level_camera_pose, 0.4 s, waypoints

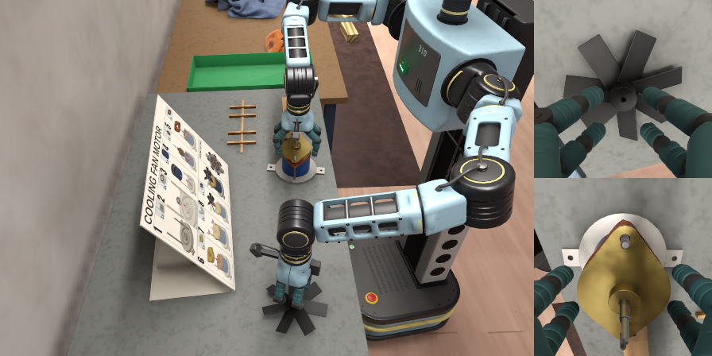R 59 775 902, 0 100 7, -99 -1 10, 83, tips 18 -50 131, 19 50 131, -19 50 131, -19 -50 131. L 34 803 471, 0 100 0, 34 0 94, 32, tips 19 24 131, 19 -24 131, -19 -24 131, -19 24 131. Base. Camera 866, -2 70 71, 100 3 0
R515694475500600507401499510083t500500500i500500500m500500500r500500500 L508701368500600500534500594032t500500500i500500500m500500500r500500500 B500500500

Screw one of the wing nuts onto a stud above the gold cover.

R515678480500600506402499521054t500517501i500485500m500485500r500516500 Lt500500499
